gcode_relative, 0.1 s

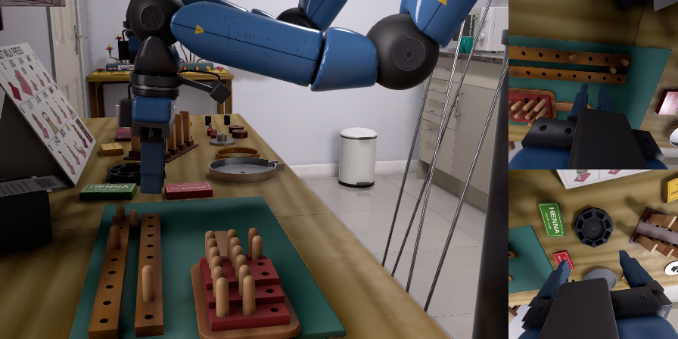R 582 -261 166, 0 0 -100, 0 -100 0, 94. L 574 109 98, 8 -1 -100, -12 -99 0, 22. Base. Camera 569 869 316, -18 -95 -26, -98 18 0

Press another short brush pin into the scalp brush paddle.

T2 G91 G1 X11.8 Y-15.4 Z-6.6 A0.0 B-0.2 C-0.7 S22.1
